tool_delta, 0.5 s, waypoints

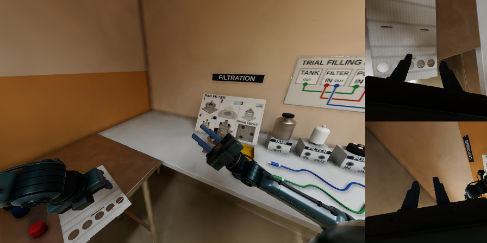R 53 188 331, -78 -59 22, -61 79 -5, 30. L -274 375 265, -6 86 51, 80 -26 54, 58. Base. Camera 460, 0 41 91, 100 0 0

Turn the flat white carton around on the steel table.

R536560503522533600500 L476479510538475482500 B500500500
